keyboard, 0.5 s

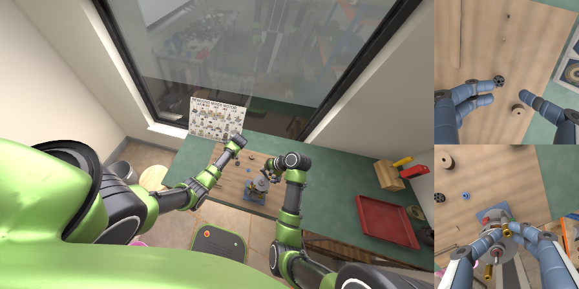R 280 740 297, 10 99 -5, 82 -11 -57, 13, tips 0 -15 144, 12 11 146, -12 17 147. L 121 838 505, 0 100 -3, 17 3 98, 35, tips 0 27 130, 12 -26 131, -12 -26 131. Base. Camera 947, 0 82 57, 100 0 0

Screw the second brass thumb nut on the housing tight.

R> a1 q8 x3 index 0 -2 -2 L> x1
